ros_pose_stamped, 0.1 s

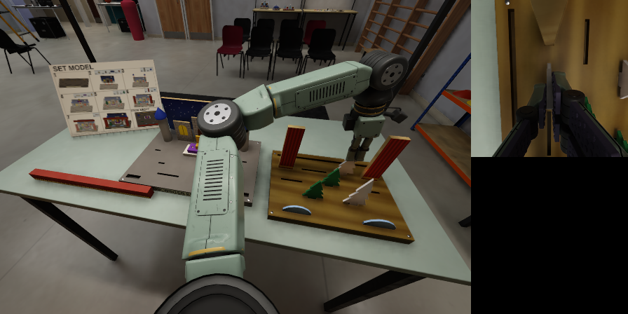R 545 -466 94, -9 -19 -98, -91 42 0, 5. Base. Camera 237 -19 468, 71 -17 -69, -23 -97 0
pose: {position: {x: 0.5455, y: -0.4661, z: 0.0937}, orientation: {x: 0.537, y: -0.837, z: 0.056, w: 0.088}}
gripper: {position: 0.0047}
base: {forward: 0.0000, left: 0.0000, turn_left: 0.000}

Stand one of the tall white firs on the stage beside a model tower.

pose: {position: {x: 0.5473, y: -0.4542, z: 0.1247}, orientation: {x: 0.537, y: -0.837, z: 0.057, w: 0.087}}
gripper: {position: 0.0005}
base: {forward: 0.0000, left: 0.0001, turn_left: 0.000}
